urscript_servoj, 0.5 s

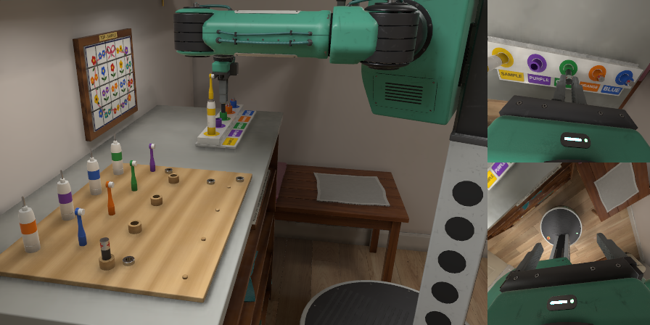R joints 118 45 -75 137 -51 98 -83, 302 -158 336, 0 0 -100, 0 -100 0, 110. L joints 89 21 -94 88 89 -85 90, 617 38 100, 1 -2 -100, 38 -93 2, 12. Torso joints 644. Base. Camera -154 1152 426, 49 -79 -38, -85 -53 2
servoj([2.0527, 0.7936, -1.3085, 2.3991, -0.8914, 1.7041, -1.4428]) # right
rq_move(0) # right
servoj([1.5590, 0.3682, -1.6397, 1.5428, 1.5578, -1.4752, 1.5636]) # left
rq_move(226) # left
set_torso([0.644])
set_base([0.000, 0.000, 0.0000])

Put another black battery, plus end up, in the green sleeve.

servoj([1.5407, 0.3689, -1.6470, 1.5423, 1.5404, -1.4603, 1.5641]) # left
rq_move(254) # left
